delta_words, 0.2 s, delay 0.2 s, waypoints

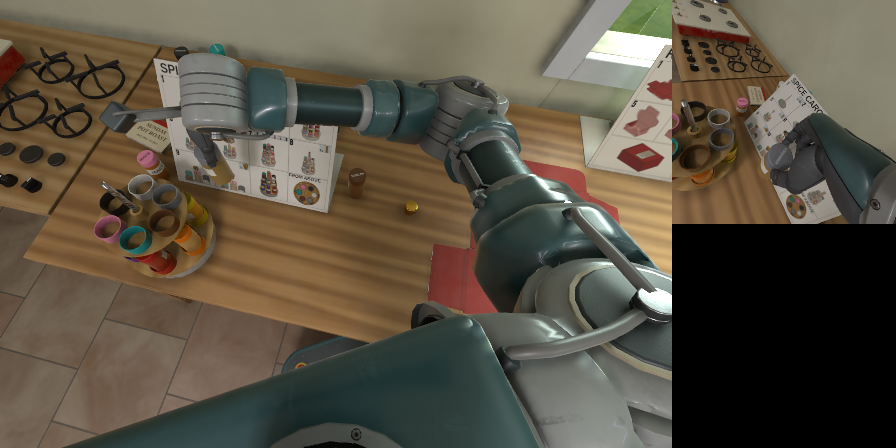R -227 443 341, -19 98 -8, -41 0 91, 22, tips 14 21 124, 14 71 125, 7 45 63, -10 43 56, -22 42 51. Base. Head -17 66. Camera 733, 0 91 41, 100 0 0

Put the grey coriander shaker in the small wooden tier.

R left 94 up 6 near 21 ccw 10 close 15t502519496i503482495m500500500r500499500l500500500 B501500500 E501500
